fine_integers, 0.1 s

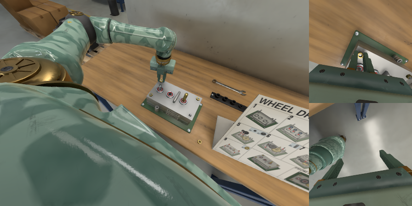R 120 -526 129, 0 -1 -100, 1 -100 1, 110. L 434 269 111, -1 0 -100, 39 -92 0, 16. Base. Head 40 60. Camera 106 43 539, 38 32 -87, 64 -77 0
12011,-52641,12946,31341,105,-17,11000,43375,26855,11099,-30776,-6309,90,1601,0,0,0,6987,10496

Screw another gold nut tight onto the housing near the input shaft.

12021,-52665,12936,31340,105,-16,11000,43407,26853,10860,-30790,-6311,96,0,0,-4,-3,6979,10494
